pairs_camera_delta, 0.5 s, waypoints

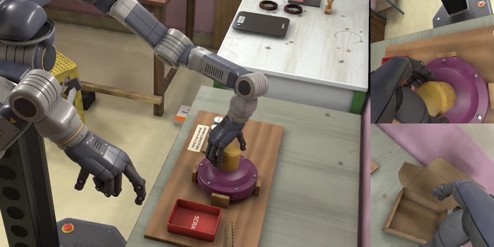R -143 126 1009, -4 79 61, 98 15 -13, 96, tips 15 -12 123, 24 105 124, 6 106 125, -10 40 66, -21 39 60. L 125 84 1529, 29 71 65, 92 -39 1, 67, tips 15 -5 124, 21 -88 126, 4 -88 125, -13 -88 122, -27 -89 109. Base. Camera 1123, 4 -79 -61

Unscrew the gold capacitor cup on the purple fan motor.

R: position x=+0 y=+0 z=+0 thumb thumb_x=+0 thumb_y=+0 thumb_z=+0 index index_x=-1 index_y=+0 index_z=+0 middle middle_x=+0 middle_y=+0 middle_z=+0 ring ring_x=+0 ring_y=+0 ring_z=+0 little little_x=+0 little_y=+0 little_z=-1 | L: position x=+0 y=-1 z=+0 rotation rx=-0.5 ry=+12.2 rz=+9.4 grip=-1 thumb thumb_x=+0 thumb_y=+0 thumb_z=+0 index index_x=+0 index_y=+0 index_z=+0 middle middle_x=+0 middle_y=+0 middle_z=+0 ring ring_x=+0 ring_y=+0 ring_z=+0 little little_x=-1 little_y=-1 little_z=-1 | base forward=+0 left=+0 turn_left=+0.0
